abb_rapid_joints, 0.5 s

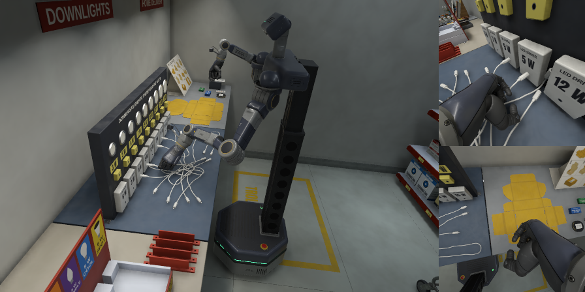R joints 92 88 -68 101 97 -100 54, 357 -387 302, -27 51 -82, 69 -49 -53, 10, tips 17 29 106, 18 65 108, 6 43 75, -10 41 66, -21 39 59. L joints 52 50 -99 87 6 -79 132, 552 262 25, 41 -16 -90, -29 -96 3, 10, tips 17 -29 107, 17 -65 108, 6 -43 74, -10 -40 66, -21 -39 60. Torso joints 642. Base. Camera 227 1400 850, 3 -86 -50, -99 -8 8
T_ROB_R: MoveAbsJ [92.2,88.4,-67.6,101.0,97.3,-99.6,53.9], vmax, fine, tool0;
T_ROB_R: g_MoveTo 9.6;
T_ROB_R: Set_thumb [17.3,29.4,106.1];
T_ROB_R: Set_index [17.7,64.9,107.6];
T_ROB_R: Set_middle [6.1,43.1,74.6];
T_ROB_R: Set_ring [-9.6,40.6,65.9];
T_ROB_R: Set_little [-21.1,39.0,59.4];
T_ROB_L: MoveAbsJ [51.6,49.5,-99.2,87.4,6.0,-79.4,132.2], vmax, fine, tool0;
T_ROB_L: g_MoveTo 10.5;
T_ROB_L: Set_thumb [17.0,-28.7,106.7];
T_ROB_L: Set_index [17.4,-65.1,107.9];
T_ROB_L: Set_middle [6.4,-43.2,74.0];
T_ROB_L: Set_ring [-9.5,-40.3,66.0];
T_ROB_L: Set_little [-20.9,-39.1,59.7];
Set_torso [642.4];
Set_base [0.0,0.0,0.0];

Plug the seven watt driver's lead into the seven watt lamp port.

T_ROB_R: MoveAbsJ [92.2,88.4,-67.7,101.0,97.3,-99.7,54.0], vmax, fine, tool0;
T_ROB_R: g_MoveTo 9.4;
T_ROB_R: Set_thumb [17.5,29.9,105.6];
T_ROB_R: Set_index [17.1,64.7,107.9];
T_ROB_R: Set_middle [6.0,43.2,74.2];
T_ROB_R: Set_ring [-10.2,40.5,65.5];
T_ROB_R: Set_little [-20.8,39.0,59.4];
T_ROB_L: MoveAbsJ [51.3,46.9,-100.3,82.9,3.6,-75.8,133.4], vmax, fine, tool0;
T_ROB_L: g_MoveTo 10.6;
T_ROB_L: Set_thumb [16.9,-28.9,106.7];
T_ROB_L: Set_index [17.3,-64.9,107.8];
T_ROB_L: Set_middle [5.7,-43.2,73.7];
T_ROB_L: Set_ring [-9.6,-39.7,65.5];
T_ROB_L: Set_little [-20.6,-39.1,59.8];
Set_base [0.1,0.0,0.0];
